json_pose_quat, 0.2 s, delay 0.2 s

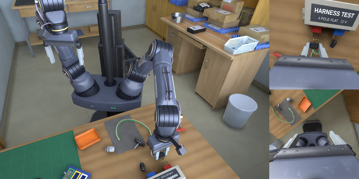R 372 -63 338, 0 0 -100, 0 -100 0, 110. L 569 337 46, 0 1 -100, 52 -85 -1, 31. Base. Camera 973 265 697, -78 -7 -63, -10 100 1
{"right": {"position": [0.372, -0.063, 0.338], "rotation": [0.000, 1.000, 0.000, 0.000], "gripper": 0.110}, "left": {"position": [0.569, 0.337, 0.046], "rotation": [0.003, -0.962, -0.272, 0.000], "gripper": 0.031}, "base": [0.000, 0.000, 0.000]}

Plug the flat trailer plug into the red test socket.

{"left": {"position": [0.579, 0.342, 0.039], "rotation": [0.001, -0.966, -0.258, -0.005], "gripper": 0.001}}
